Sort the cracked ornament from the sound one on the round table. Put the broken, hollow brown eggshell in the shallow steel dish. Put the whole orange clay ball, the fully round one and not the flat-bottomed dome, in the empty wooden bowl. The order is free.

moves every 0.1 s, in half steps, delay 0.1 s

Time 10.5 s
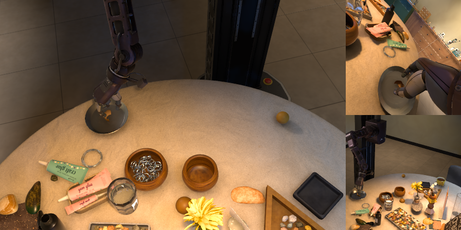C555 R448713402500600499416499446024t512514605i512565606m506537563r492534555l482533550e463615457

R615498497501484498500e495534503
R617500496501482498500e488560516
R617500496500482500500e485602535
R610498495500484500500e493636544
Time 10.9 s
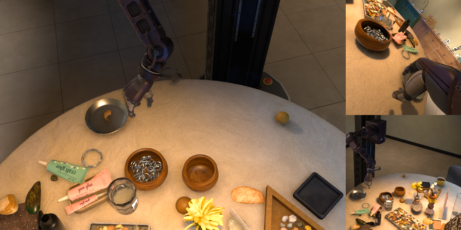C555 R471711401500600500423500437030t512510605i512569606m506537563r492534555l482533550e462622458

R585498497500486500500e505618534
R557500499500490500500
R545500497498492499500e511542499
R545500497498494499500e508508478
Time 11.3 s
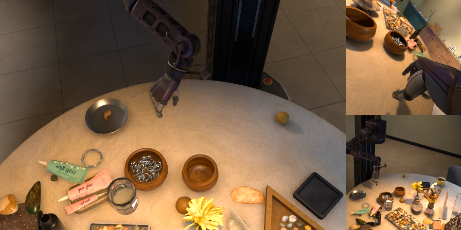C555 R489711401500600500429500429030t512510605i512569606m506537563r492534555l482533550e462644465

R545500497500494500500e509484460
R541500499500494500500e507468456
R535500499500494500500e507466458
R533498499501494498500e510470461
